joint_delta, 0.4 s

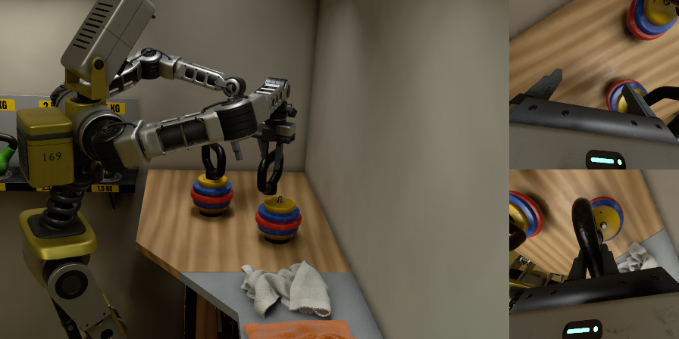R joints 114 37 -105 85 -71 91 6, 495 -196 227, -1 0 -100, 63 -78 -1, 26. L joints 109 20 -114 74 -59 59 -22, 560 36 180, 15 -35 -93, -92 -40 0, 110. Torso joints 426. Base. Camera -365 -1614 813, 47 82 -34, 88 -48 6

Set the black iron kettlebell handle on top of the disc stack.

R484472508410489516447474 L500502499504499498501500 T501 B500500500
